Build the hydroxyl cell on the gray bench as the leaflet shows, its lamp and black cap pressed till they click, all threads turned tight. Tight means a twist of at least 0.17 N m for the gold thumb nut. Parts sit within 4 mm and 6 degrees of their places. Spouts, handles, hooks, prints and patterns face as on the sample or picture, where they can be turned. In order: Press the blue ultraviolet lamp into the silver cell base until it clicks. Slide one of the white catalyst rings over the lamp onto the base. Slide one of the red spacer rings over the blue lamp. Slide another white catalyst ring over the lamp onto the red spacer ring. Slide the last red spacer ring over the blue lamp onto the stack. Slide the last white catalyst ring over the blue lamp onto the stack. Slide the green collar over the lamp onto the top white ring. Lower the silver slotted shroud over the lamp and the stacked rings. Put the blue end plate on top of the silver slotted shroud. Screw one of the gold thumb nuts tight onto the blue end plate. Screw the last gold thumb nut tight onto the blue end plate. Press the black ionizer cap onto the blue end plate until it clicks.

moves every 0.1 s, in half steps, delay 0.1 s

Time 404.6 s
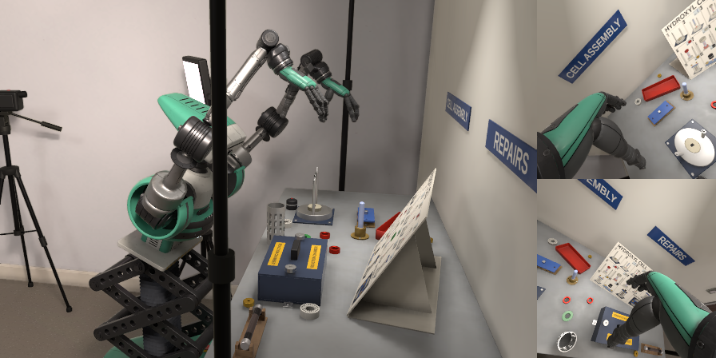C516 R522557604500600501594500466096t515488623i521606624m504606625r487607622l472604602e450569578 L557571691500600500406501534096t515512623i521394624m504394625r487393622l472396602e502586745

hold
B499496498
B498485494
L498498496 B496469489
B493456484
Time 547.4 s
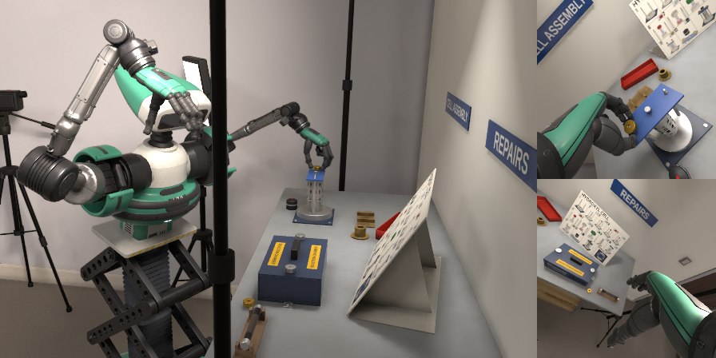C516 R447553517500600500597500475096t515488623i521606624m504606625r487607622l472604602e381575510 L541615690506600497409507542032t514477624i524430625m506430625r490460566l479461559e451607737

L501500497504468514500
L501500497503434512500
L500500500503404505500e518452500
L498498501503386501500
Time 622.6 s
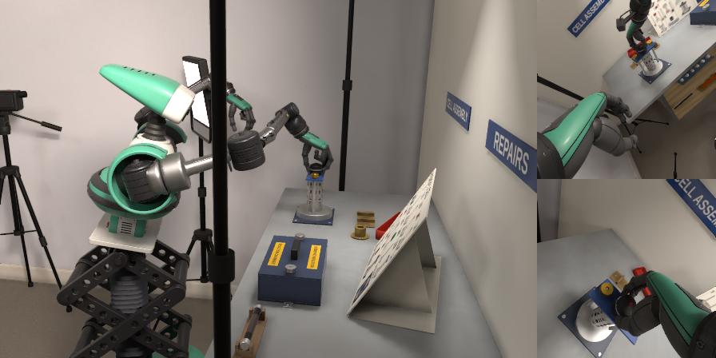C516 R539615678501600501600499510033t514521624i524568625m506569624r490543556l479542551e483581596 L470592744500600500406500533033t515477624i524429625m506429625r490460566l478461560e378588761

hold
R504520500
R503508501
R503500501
R502492499
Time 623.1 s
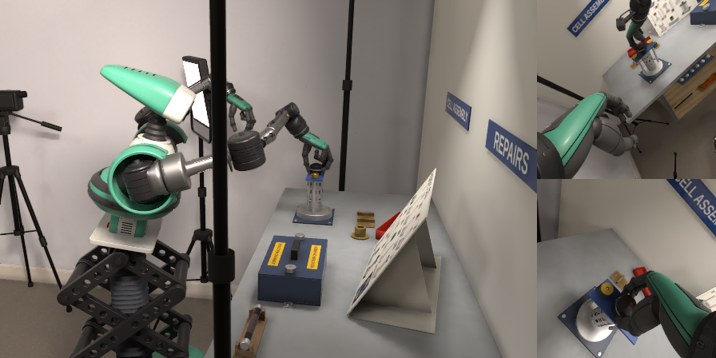C516 R539615678500600500600500510033t514521624i524568625m506569624r490543556l478542551e483581597 L471593744500600500406500533033t515477624i524429625m506429625r490460566l478461560e379588761

R500490500
hold
hold
Rt502516497i499494499m500494499
Rt500499500i500499500m500499500
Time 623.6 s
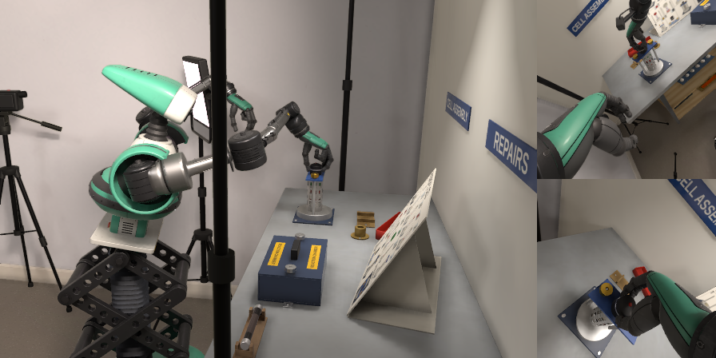C516 R539614678500600500600500510033t514521624i524568625m506569624r490543556l478542551e483581597 L471592745500600500406500533033t515477624i524429625m506429625r490460566l478461560e379588761

R502494499i500501500m500501500
R500492500t500499500i500501500
R500484500t500499500i500502500m500502500
R498470501t500501500i500501500m500501500
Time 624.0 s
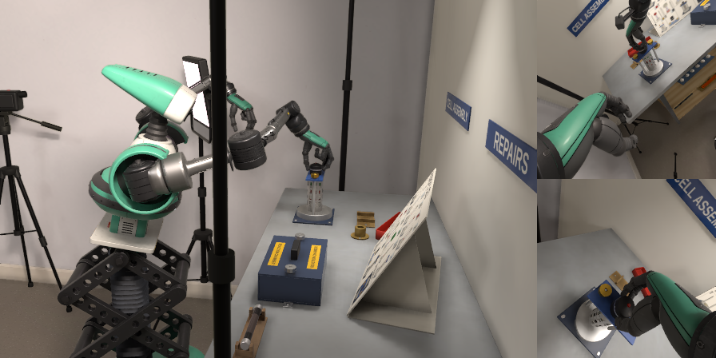C516 R539612678500600500600500510038t514518625i524570625m506571625r490543556l478542551e483580597 L471592745500600500406500533033t515477624i524429625m506429625r490460566l478461560e379588761

R497452499t500495500i500507500m500506500r500499502l500499501
R490438498t501491499i500512500m500512500r500497503l500499503
R474428497t501487500i500517500m500517501r500498506l500498506
R458424495t501485500i500518500m500518501r500500505e485460496
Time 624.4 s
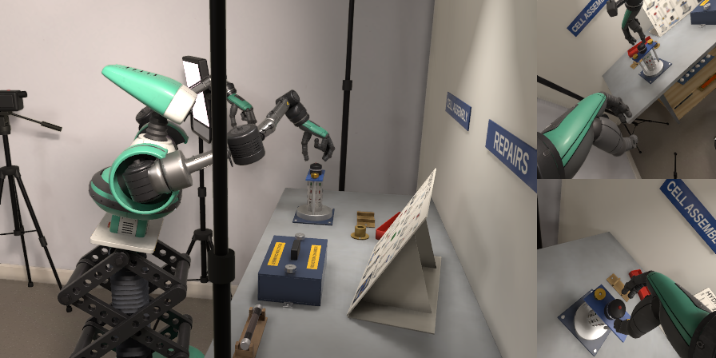C516 R537601678500600500600500510058t515509624i524582626m506583625r490540560l478540554e481575598 L471593745500600500406500533033t515477624i524429625m506429625r490460566l478461560e379588761

R451428494m500511500r500500503l500500502e483456492
R454436495r500500502l501500502
R465452496r500500502
R477466498r500500502
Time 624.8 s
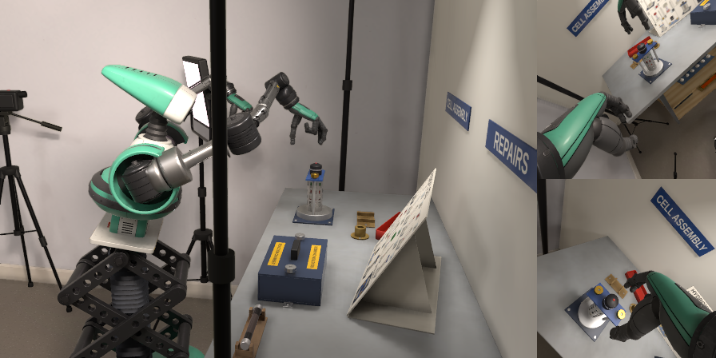C516 R528588677500600500600500510080t515499625i524594626m506594625r490541564l479540557e478568597 L471593745500600500406500533033t515477624i524429625m506429625r490460566l478461560e379588761

R488484499t500501500r500500502l500500502
hold
hold
hold
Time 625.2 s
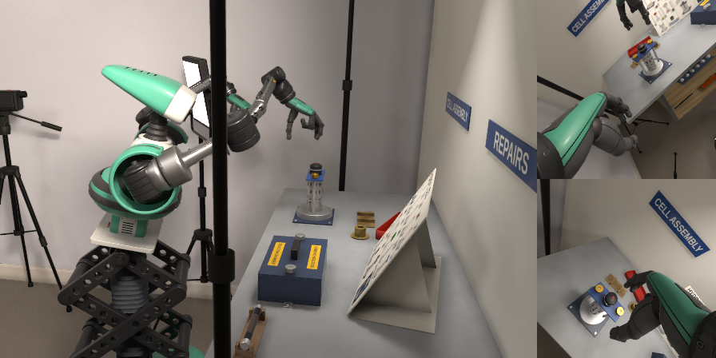C516 R527586677500600500600500510080t515499625i524594626m506594625r490541565l478539559e477567597 L471593745500600500406500533033t515477624i524429625m506429625r490460566l478461560e379588761

hold
hold
hold
hold
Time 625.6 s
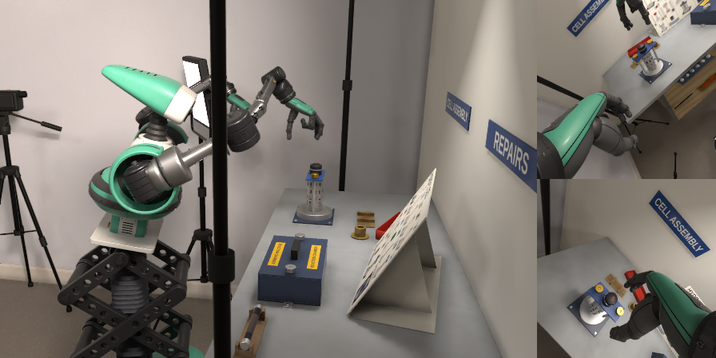C516 R527586677500600500600500510079t515500625i524594626m506594625r490541565l478540559e477567597 L471593745500600500406500533033t515477624i524429625m506429625r490460566l478461560e379588761

hold
hold
hold
hold
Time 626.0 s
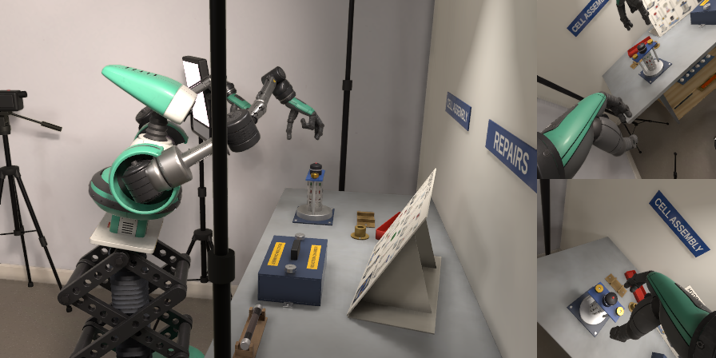C516 R527586677500600500600500510079t515500625i524594626m506594625r490541565l478540559e477567597 L471593745500600500406500533033t515477624i524429625m506429625r490460566l478461560e379588761

done
